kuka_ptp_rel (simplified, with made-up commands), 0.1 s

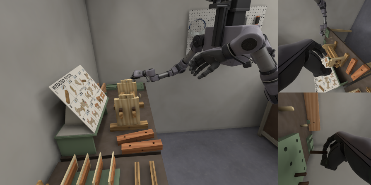R joints -2 38 81 -43 -35 37, 512 -639 923, 22 -81 -54, 93 1 36, 0, tips 15 35 108, 21 54 110, 5 45 63, -12 42 56, -28 40 51. L joints 40 45 117 97 -94 -78, 524 277 1204, 67 -25 -70, 35 94 0, 46, tips 15 -16 124, 23 -77 125, 5 -77 125, -14 -78 122, -35 -78 109. Torso joints 624. Base. Camera 1017 775 1416, -34 -85 -40, -92 39 -5

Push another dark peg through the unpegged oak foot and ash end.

R: PTP_REL {A1 1.87, A2 -0.61, A3 1.73, A4 4.70, A5 -1.78, A6 -1.79}
R: GRIP(0.5)
L: PTP_REL {A1 -0.04, A2 -0.03, A3 0.05, A4 -0.02, A5 0.03, A6 0.04}
L: GRIP(46.2)
